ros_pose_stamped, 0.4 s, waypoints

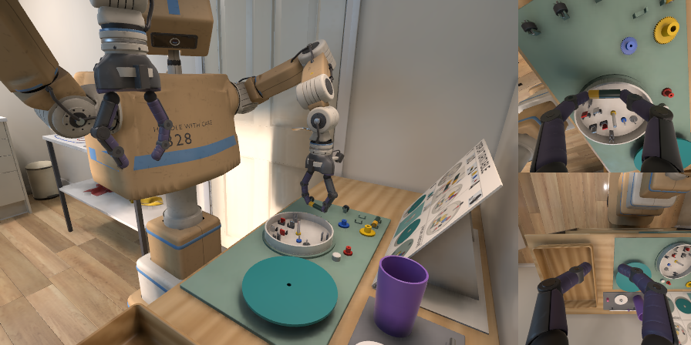R 297 -280 295, 0 0 -100, 0 100 0, 40, tips 0 -29 146, 0 28 146. L 403 159 80, 0 0 -100, 95 -30 0, 44, tips 0 31 146, 0 -31 146. Base. Camera 705 -500 410, -58 75 -32, 79 61 1
right_pose: {position: {x: 0.2969, y: -0.2801, z: 0.2950}, orientation: {x: 0.000, y: -1.000, z: -0.001, w: 0.001}}
right_gripper: {position: 0.0400}
right_thumb: {thumb_x: 0.0000, thumb_y: -0.0286, thumb_z: 0.1460}
right_index: {index_x: 0.0000, index_y: 0.0280, index_z: 0.1464}
left_pose: {position: {x: 0.4031, y: 0.1592, z: 0.0802}, orientation: {x: -0.807, y: -0.591, z: 0.000, w: 0.001}}
left_gripper: {position: 0.0445}
left_thumb: {thumb_x: 0.0000, thumb_y: 0.0305, thumb_z: 0.1460}
left_index: {index_x: 0.0000, index_y: -0.0306, index_z: 0.1463}
base: {forward: 0.0000, left: 0.0000, turn_left: 0.000}

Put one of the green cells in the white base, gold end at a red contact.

right_pose: {position: {x: 0.2979, y: -0.2794, z: 0.2948}, orientation: {x: 0.000, y: -1.000, z: 0.000, w: 0.001}}
right_gripper: {position: 0.0401}
right_thumb: {thumb_x: 0.0000, thumb_y: -0.0283, thumb_z: 0.1462}
right_index: {index_x: 0.0000, index_y: 0.0283, index_z: 0.1468}
left_pose: {position: {x: 0.3723, y: 0.1222, z: 0.0795}, orientation: {x: -0.948, y: -0.319, z: 0.001, w: -0.001}}
left_gripper: {position: 0.0302}
left_thumb: {thumb_x: 0.0000, thumb_y: 0.0208, thumb_z: 0.1439}
left_index: {index_x: 0.0000, index_y: -0.0168, index_z: 0.1433}
base: {forward: 0.0003, left: -0.0006, turn_left: -0.001}
